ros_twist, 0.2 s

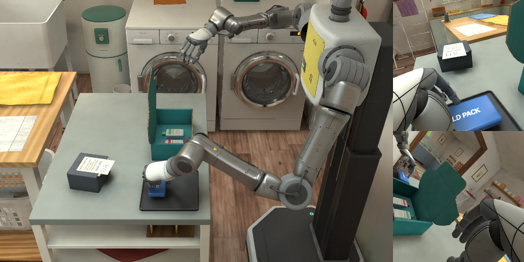R 551 -303 216, 37 15 -91, 67 64 38, 32, tips 15 27 134, 25 75 135, 7 75 135, -11 75 131. L 669 266 49, 0 -42 -91, -100 1 0, 31, tips 13 -18 134, 17 -84 135, 7 -47 71, -11 -45 63. Base. Camera 565 1401 1084, -2 -81 -59, -100 2 0

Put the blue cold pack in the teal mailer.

right_twist: {linear: {x: 0.070, y: 0.049, z: 0.045}, angular: {x: 0.42, y: 0.29, z: -0.41}}
right_gripper: {position: 0.032}
right_thumb: {thumb_x: 0.000, thumb_y: 0.000, thumb_z: 0.000}
right_index: {index_x: 0.000, index_y: 0.000, index_z: 0.000}
right_middle: {middle_x: 0.000, middle_y: 0.000, middle_z: 0.000}
right_ring: {ring_x: 0.000, ring_y: 0.000, ring_z: 0.000}
left_twist: {linear: {x: -0.074, y: -0.076, z: 0.114}, angular: {x: 0.00, y: 0.00, z: 0.00}}
left_gripper: {position: 0.016}
left_thumb: {thumb_x: -0.003, thumb_y: 0.015, thumb_z: 0.008}
left_index: {index_x: 0.000, index_y: -0.015, index_z: 0.009}
left_middle: {middle_x: 0.000, middle_y: -0.003, middle_z: -0.010}
left_ring: {ring_x: 0.000, ring_y: -0.003, ring_z: -0.005}
cmd_vel: {linear: {x: 0.000, y: 0.000}, angular: {z: 0.00}}
